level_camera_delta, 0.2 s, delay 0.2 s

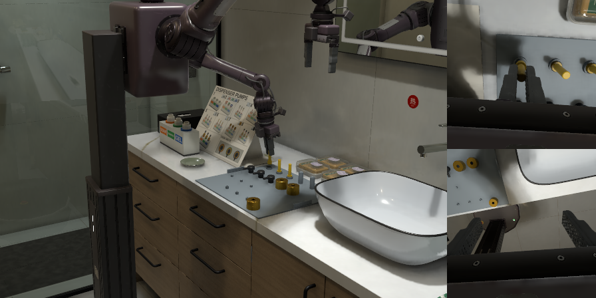R 285 248 1656, 0 100 0, 44 0 -90, 110. L 189 668 2154, 16 98 9, 51 0 -86, 11. Base. Camera 746, 0 29 96, 100 0 0

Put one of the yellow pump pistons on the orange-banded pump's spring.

R499500500500500500500 L490406501500499500496 B500500500
